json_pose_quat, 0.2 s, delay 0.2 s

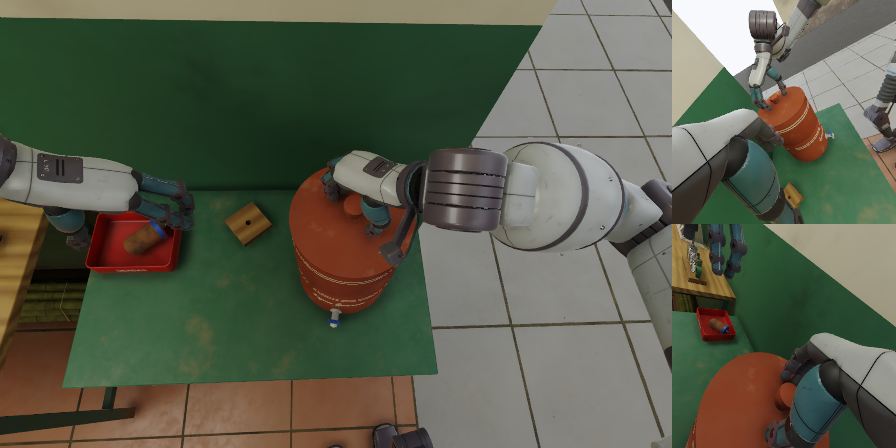R 544 -37 362, 5 2 -100, 91 41 6, 69, tips 21 13 153, 30 102 155, 6 102 154. L 570 291 427, 0 0 -100, 0 100 0, 119, tips 21 14 152, 30 -128 154, 6 -130 155. Camera 286 99 925, 39 -16 -91, -29 -95 4
{"right": {"position": [0.544, -0.037, 0.362], "rotation": [0.017, 0.545, 0.838, 0.023], "gripper": 0.069, "thumb": [0.021, 0.013, 0.153], "index": [0.030, 0.102, 0.155], "middle": [0.006, 0.102, 0.154]}, "left": {"position": [0.570, 0.291, 0.427], "rotation": [0.001, 0.001, -1.000, -0.002], "gripper": 0.119, "thumb": [0.021, 0.014, 0.152], "index": [0.030, -0.128, 0.154], "middle": [0.006, -0.130, 0.155]}}

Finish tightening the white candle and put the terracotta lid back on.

{"right": {"position": [0.544, -0.044, 0.410], "gripper": 0.102, "thumb": [0.021, -0.006, 0.153], "index": [0.030, 0.120, 0.155], "middle": [0.006, 0.119, 0.155]}, "left": {"index": [0.030, -0.130, 0.154]}}
